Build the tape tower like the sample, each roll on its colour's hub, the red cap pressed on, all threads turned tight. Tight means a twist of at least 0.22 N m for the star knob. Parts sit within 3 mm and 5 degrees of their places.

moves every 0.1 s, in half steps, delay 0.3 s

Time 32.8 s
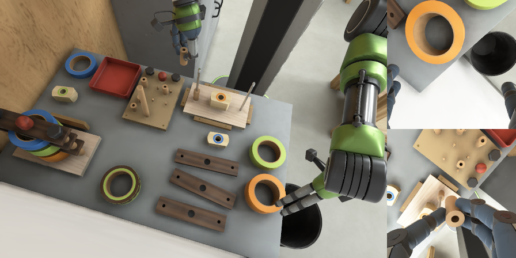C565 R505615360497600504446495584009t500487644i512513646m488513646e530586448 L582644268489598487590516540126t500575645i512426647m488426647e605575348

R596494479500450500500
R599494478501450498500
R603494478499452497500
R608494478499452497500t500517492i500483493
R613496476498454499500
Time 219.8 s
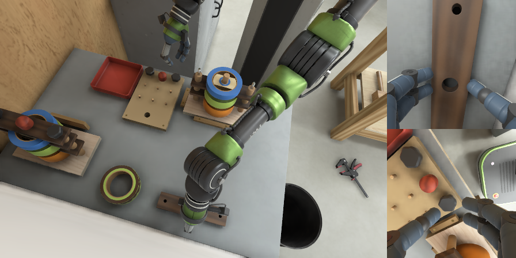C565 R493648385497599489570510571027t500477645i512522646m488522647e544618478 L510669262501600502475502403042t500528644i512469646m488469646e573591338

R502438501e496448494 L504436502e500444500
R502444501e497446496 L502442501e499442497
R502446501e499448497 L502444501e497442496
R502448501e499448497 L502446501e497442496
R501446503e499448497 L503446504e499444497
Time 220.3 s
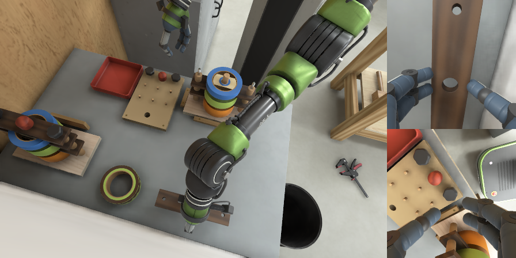C565 R493635385497599489570510571027t500477645i512522646m488522647e544607477 L510656262500600502475502403041t500528644i512469646m488469646e574581339

R501446503e499448497 L503446504e499444497
R501448503e499448497 L503446504e497442496
R502446501e497448496 L501444503e497442496
R502446501e497448496 L502444501e497442496
R502448501e499448497 L502446501e497442496
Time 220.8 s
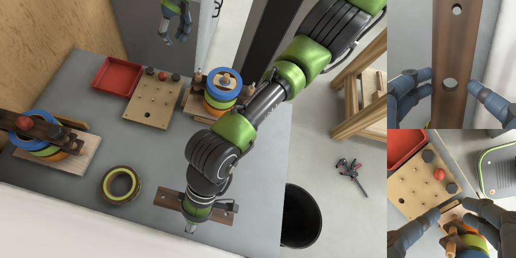C565 R493624385497599489570510571027t500477645i512522646m488522647e544596477 L510645262501600502475502403041t500528644i512469646m488469646e574570339

R502446501e499448497 L502446501e497442496
R504448502e499448497 L504446502e497442496
R503446504e499448497 L501446503e497442496
R503454504e500448500 L503452504e497442496
R501464503e500450500 L503462504e495442496
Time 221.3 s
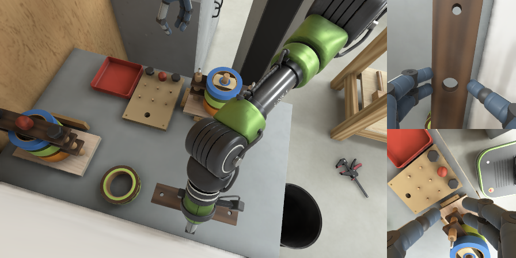C565 R493613385497599489570510571027t500477645i512522646m488522647e544585477 L510634262501600502475502403041t500528644i512469646m488469646e574559339

R502478501 L502474501
L502486501
hold
L502496501
hold
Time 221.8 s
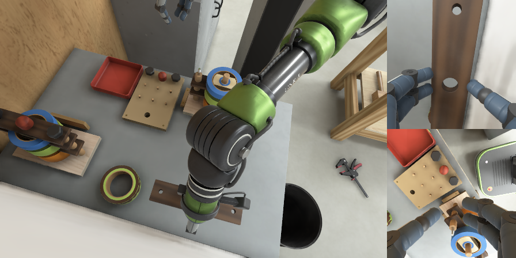C565 R493606385497599489570510571027t500477645i512522646m488522647e544576478 L510627262501600502475502403041t500528644i512469646m488469646e573549338

hold
L507496519
L511494538
L517496563
L523494582t500475492i500523493m500523493
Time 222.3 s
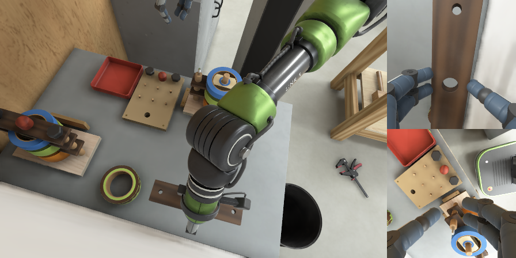C565 R493605385497599489570510571027t500477645i512522646m488522647e544576478 L510626262501600502475502403041t500528644i512469646m488469646e574550339

L527494601
L530492618
L532492628
L534492633
L536494634
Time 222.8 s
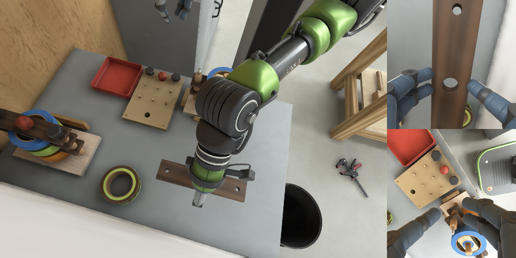C565 R493605385497599489570510571027t500477645i512522646m488522647e544576478 L515626279500600502475502403042t500528644i512469646m488470646e583565354

L536494634
L536494634
L533492635500502500500
L536492634
L534494633
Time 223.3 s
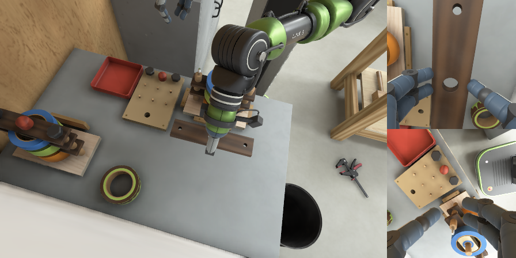C565 R493605385497599489570510571027t500477645i512522646m488522647e544577478 L522624307500600501475501403042t500528644i512470646m488470646e597576372

L533494626
L530494618503500499500
L526494601
L521496581
L515498552
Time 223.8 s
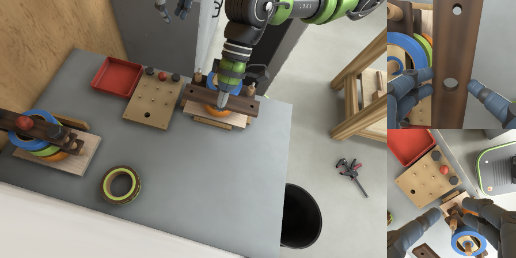C565 R493605385497599489570510571027t500477645i512522646m488522647e544577478 L528623334500600501474501403042t500529644i512470646m488470646e611580384

hold
hold
hold
hold
hold
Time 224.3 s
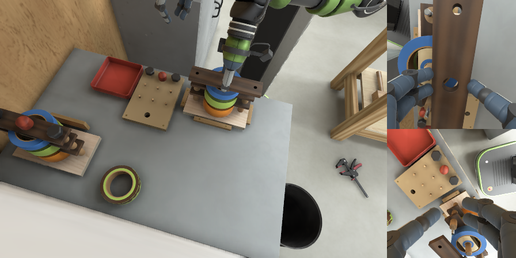C565 R493605385497599489570510571027t500477645i512522646m488522647e544577478 L531623344501600502474502403042t500529644i512470646m488470646e617581387

L505498513
L507498528500502500500
L512498541
L514500546502502501500
L513506539
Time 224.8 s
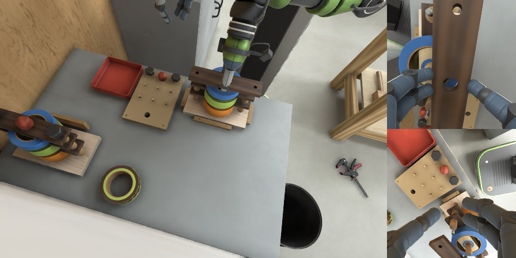C565 R493605385497599489570510571027t500477645i512522646m488522647e544577478 L532623346501600502474502404042t500529644i512470646m488470646e617581388

L510510531
L505508518
hold
hold
L502500501
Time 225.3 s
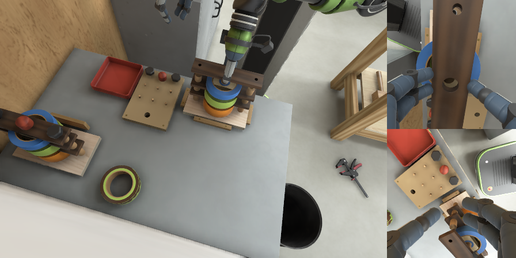C565 R493605385497599489570510571027t500477645i512522646m488522647e544577478 L533624353500600503473503404042t500529644i512470646m488470646e621581389

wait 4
L502502501
L502506501
L502510501
L502512501
L504512502
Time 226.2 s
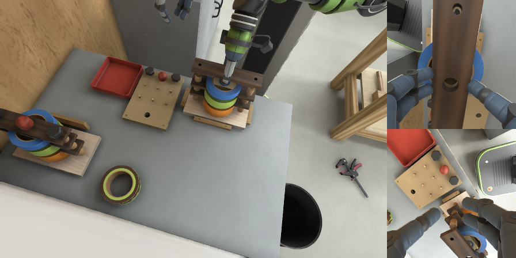C565 R493605385497599489570510571027t500477645i512522646m488522647e544577478 L533625353500600503473503404042t500529644i512470646m488470646e621581389

L504512502
L502510501
L502510501
L502510501
L502512501
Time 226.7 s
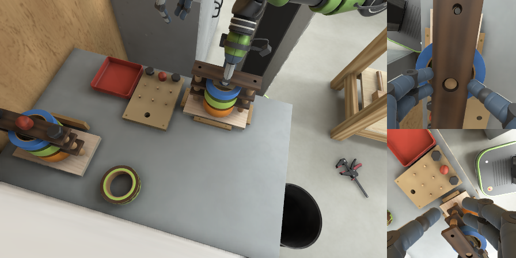C565 R493605385497599489570510571027t500477645i512522646m488522647e544577478 L534628353501600503473503404042t500529644i512470646m488470646e622581389

L502512501
L502510501
L502506501
hold
hold
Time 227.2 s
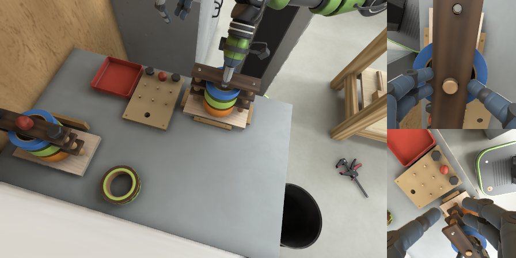C565 R493605385497599489570510571027t500477645i512522646m488522647e544577478 L534631353500600503473503404042t500529644i512470646m488470646e622581389

hold
L501502503
L501506503
L502508501
L502508501
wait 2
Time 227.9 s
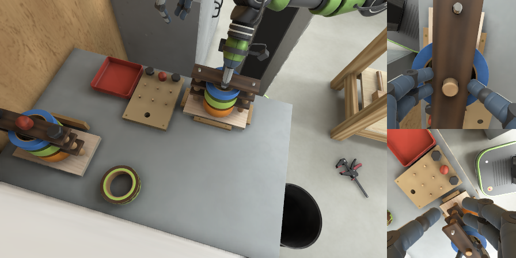C565 R493605385497599489570510571027t500477645i512522646m488522647e544577478 L533632353500600503473503404042t500529644i512470646m488470646e622581389

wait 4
L502500501
hold
hold
Lt500487497i500512497m500512497
L502498501t500499500i500501500m500501500
Lt500501500i500499500m500498500
Lt500502500i500497500m500497500
Lt500503500i500496500m500496500
Lt500506500i500495500m500496500
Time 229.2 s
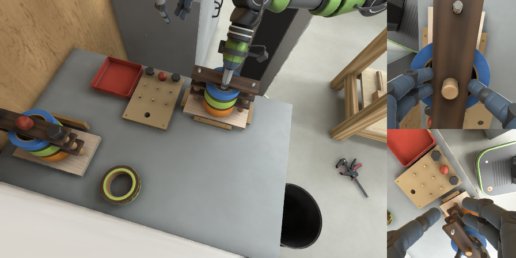C565 R493605385497599489570510571027t500477645i512522646m488522647e544577478 L534632353500600503473503404045t500531645i512468646m488468646e622581389

hold
Li500498500
R497512501t500493500i500507500m500507500 L504482500
R492538498503500499500 L507454499
R485568495505500498500 L528440493499492502500
R479592492506500496500 L561446483499478502500
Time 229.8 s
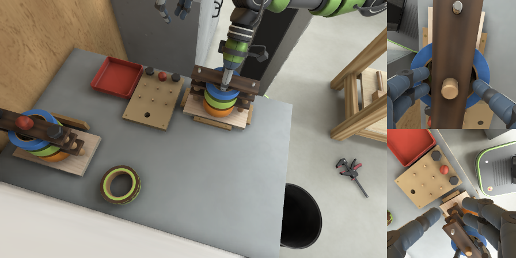C565 R493605385497599489570510571027t500477645i512522646m488522647e544577478 L534632353500600503473503404055t500536645i512463646m488464646e622581389

R474608490508500497500 L589468476501466503500
R473616487508498497500 L600486472501456503500
R473620487510498498500 L596498475501454503500
R470620488511498496500 L589504476501452503500
R472616489511498496500 L582506477501452503500t500501501
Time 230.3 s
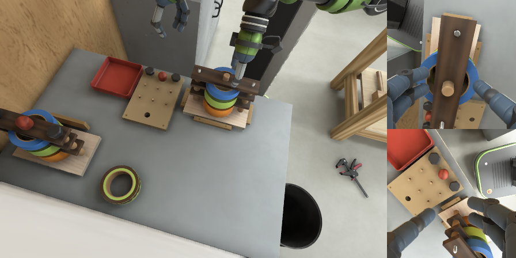C565 R489622383499600493570506572041t500470645i512529646m488529647e544578474 L543623350499600503485503401056t500537645i512463646m488464646e630581391

R471608491508500497500 L577506477501450503500
R477596492505500498500 L574506480499452502500
R481582493504500500500 L574506480499452502500
R486558496 L571506481499452502500
R492532498 L573506481499450502500
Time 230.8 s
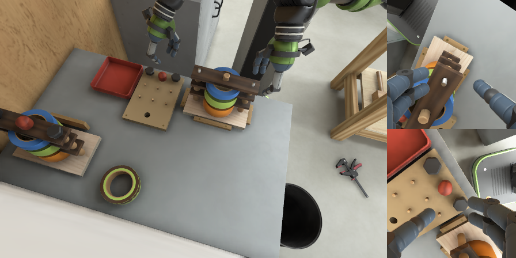C565 R483646381502600501569498573041t500470645i512529646m488529647e540580465 L561624345495600503520504402057t500538646i512463646m488464646e639579397

R497512501500500500500 L571506481499452502500
L573504481498452504500
L573504481498452504500
L576504480498452504500
L578506479499452502500
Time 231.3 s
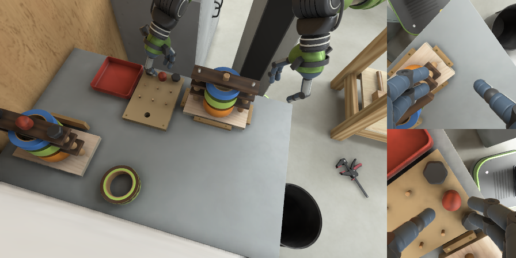C565 R481656380502600502569497573041t500470645i512529646m488529647e538580462 L576626340492600501552505415057t500538646i512463646m488464646e642578403

L582506477497452501500
L584508476497452501500
L586506477497456501500
L582506477497462501500
L573506481497470501500
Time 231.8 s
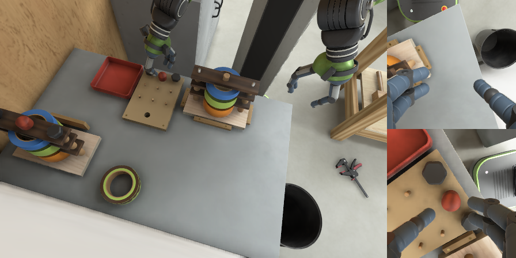C565 R481656380502600502569497573041t500470645i512529646m488529647e538580462 L592627335490599497578506438057t500538646i512463646m488464646e642576412

L555504486498480499500
L532502493
hold
hold
hold
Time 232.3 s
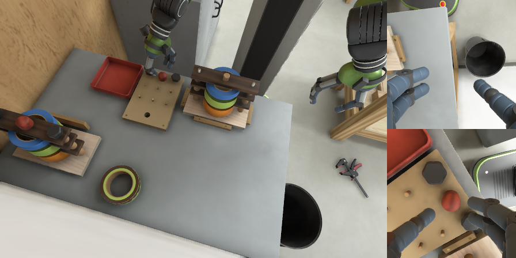C565 R481656380502600502569497573041t500470645i512529646m488529647e538580462 L607628331490599493591506458057t500538646i512463646m488464646e637575418

hold
hold
R500510500
R500524500
R500536500
R500540500
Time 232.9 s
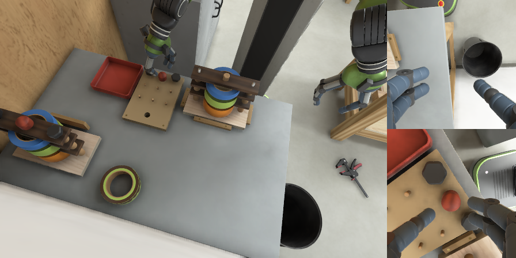C565 R481656380502600502569497573041t500470645i512529646m488529647e538580462 L608628330491599493591505459057t500538646i512463646m488464646e637575418

R500538500
R500532500
hold
hold
hold
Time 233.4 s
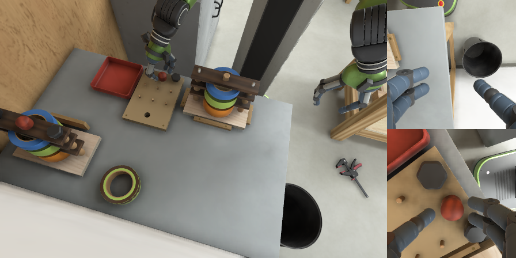C565 R481664380502600503569497573041t500470645i512529646m488529647e536581460 L607628330491599493591505459057t500538646i512463646m488464646e637575418

hold
R502502501t500504500i500496500m500495500
hold
Rt500504500m500495500
R499500502t500504500i500496500m500495500
Rt500504500i500496500m500495500
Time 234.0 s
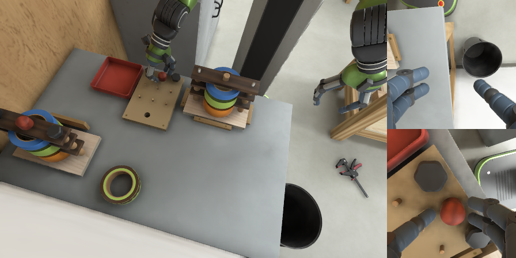C565 R481665380502600502569497573036t500473645i512526646m488526647e536581459 L607628330491599493591505459057t500538646i512463646m488464646e637575418

Rt500504500m500495500
Rt500504500i500496500m500495500
Rt500499501i500496501m500499500
hold
R502500501t500501499i500501500m500498499
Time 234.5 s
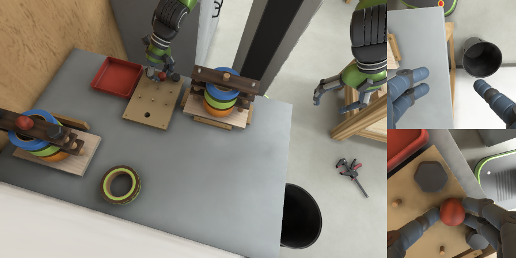C565 R480665380502600502569497573026t500477645i512522646m488521647e536581459 L607628330491599493591505459057t500538646i512463646m488464646e637575418

Rt500515495i500493497m500489497
R502496501t500525490i500485494m500482494
R502468501t500524490i500483494m500481493
R502436501t500523490i500482493m500479492
R507402499i500481493
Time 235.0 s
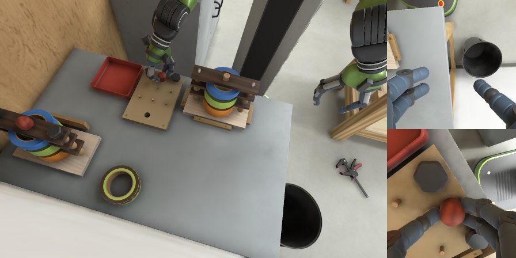C565 R481665380502600502569497573023t500480645i512520646m488519647e536581459 L607628330491599493591505459057t500538646i512463646m488464646e637575418

R514384493t500523490m500478491
R530376488500504500500t500524488i500479491m500476490
R545376479500508500500t500527486i500477490m500474489
R563384470500514500500t500529485i500475489m500472488
R580396462501516498500
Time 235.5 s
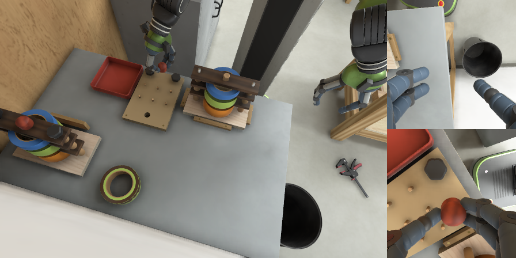C565 R483647379502600502569497572022t500481644i512520646m488519647e538580463 L607628330491599493591505459057t500538646i512463646m488464646e637575418

R592410455501520498500
R603422451501522498500
R609436447500524500500
R614446446500524500500
R616452442500524500500
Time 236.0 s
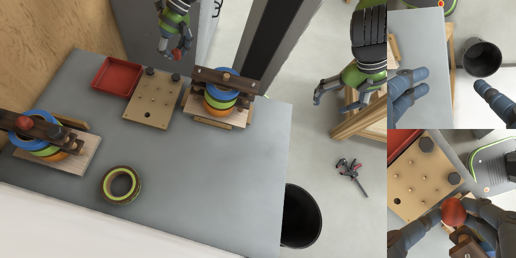C565 R499626371502600502577497564021t500481644i512520646m488519647e535580463 L607628330491599493591505459057t500538646i512463646m488464646e637575418

R618460443499522497500
R612476445499520497500
R603498451501516498500
R577522463500512500500
R550540477
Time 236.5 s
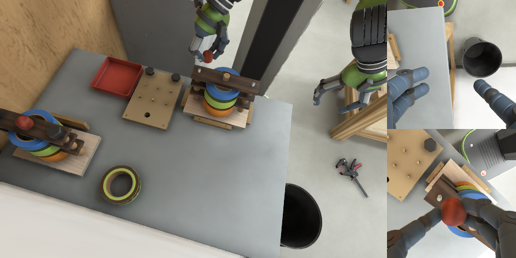C565 R522616359502600501587497550021t500481644i512520646m488519647e532581451 L607628330491599493591505459057t500538646i512463646m488464646e637575418

R526536492
R510522498
hold
hold
hold
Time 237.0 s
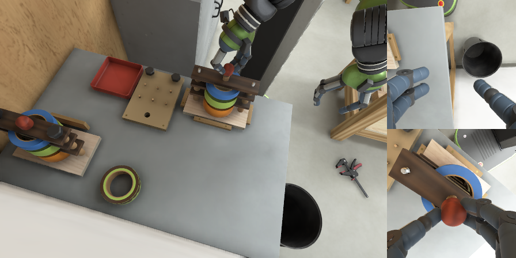C565 R533622353502600501589498545021t500481644i512520646m488519647e533581445 L608628330491599493591505459057t500538646i512463646m488464646e637575418

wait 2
R499500502500500496500
R497504501502500492500
R497508501503500488500
R497512501502500490500
R497514501
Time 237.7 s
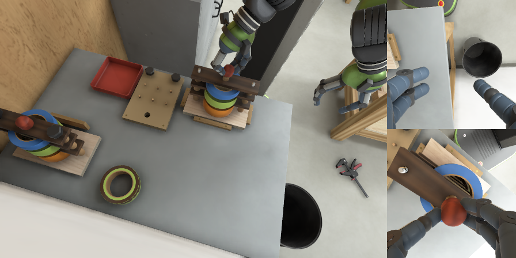C565 R533622353503600501589496545021t500481644i512520646m488519647e533581445 L608628330491599493591505459057t500538646i512463646m488464646e637575418

R499514502
R501514503t500528486i500474488m500472487
R501512503
R501512503
R501512503
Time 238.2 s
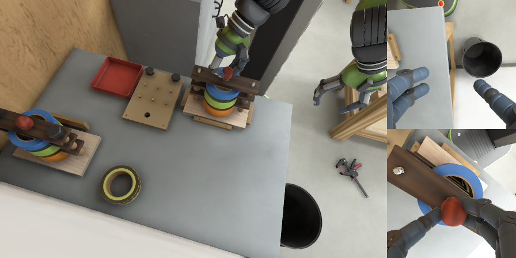C565 R533625353509600503589491545021t500481644i512520646m488519647e533581444 L608628330491599493591505459057t500538646i512463646m488464646e637575418

R501510503
hold
hold
R499498502
hold
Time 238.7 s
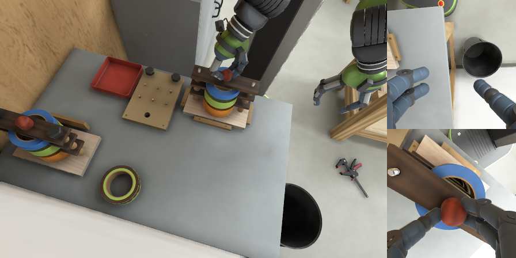C565 R533628353509600502589491545021t500481644i512519646m488519647e533581445 L608628330491599493591505459057t500538646i512463646m488464646e637575418

hold
hold
R501500503
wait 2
R501504503
R501510503
R501514503
R501518503
R499522502
R499526502
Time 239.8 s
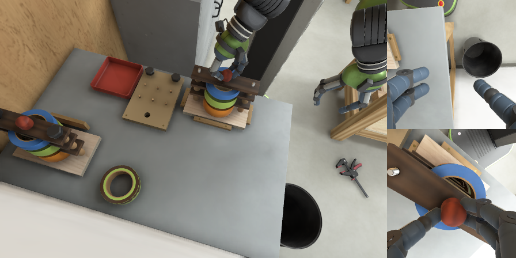C565 R533628353509600502589491545021t500481644i512519646m488519646e533581445 L608628330491599493591505459057t500538646i512463646m488464646e637575418

R499526502
R499526502t500528485i500477491m500475489
R499530502
R499500502
hold
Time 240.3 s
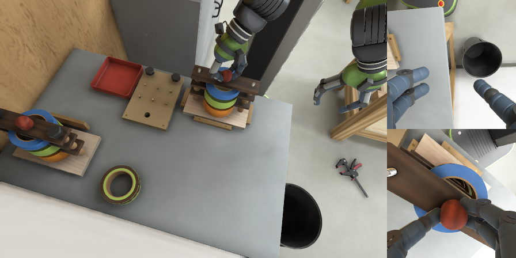C565 R533629353509600502589492545019t500482643i512519645m488518646e532581445 L608628331491599493591505459057t500538646i512463646m488464646e637575418

hold
hold
hold
hold
R501496503
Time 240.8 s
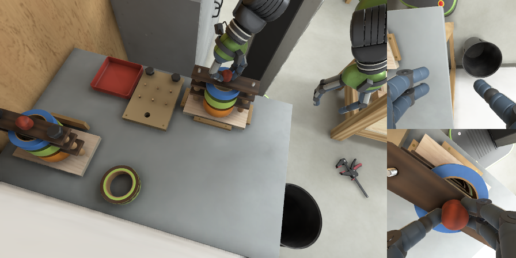C565 R533629353509600503589491545019t500483642i512520646m488519646e532581445 L607628330491599493591505459057t500538646i512463646m488464646e637575418

R501494503
R501492503
hold
hold
hold
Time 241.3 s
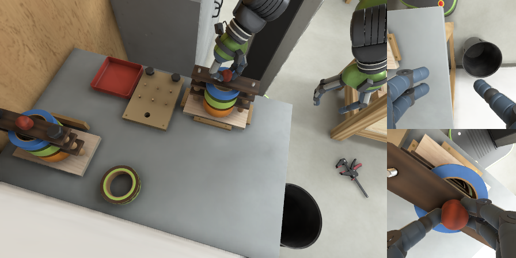C565 R533629353509600503589491545019t500483642i512520646m488519646e532581445 L607628330491599493591505459057t500538646i512463646m488464646e637575418

Rt500514495i500487496m500486496
R501492503t500501500i500500501m500500501
Rt500499500i500502500m500501500
Rt500498499i500503499m500503499
Rt500497499i500503499m500503499
Ri500503499m500503499
hold
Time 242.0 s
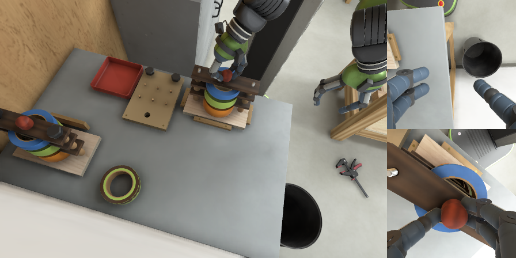C565 R533629353509600502589491545024t500480643i512522647m488521647e532581445 L608628330491599493591505459057t500538646i512463646m488464646e637575418

Ri500501500
Rt500499501i500501500m500503500
Rt500497502i500502501
Rt500496502
R500500504t500496502
hold
Rt500498501
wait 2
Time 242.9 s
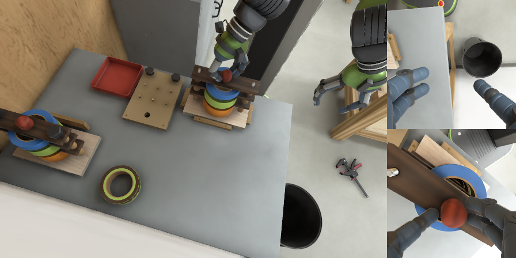C565 R533628353509600503589491545035t500474645i512526647m488526646e532581445 L608628330491599493591505459057t500538646i512463646m488464646e637575418

R498468504t500497500i500503500m500503500
R491440505500502500500
R465426519500514500500
R433438535500528500500
R405472552500550500500
R389506558501566503500
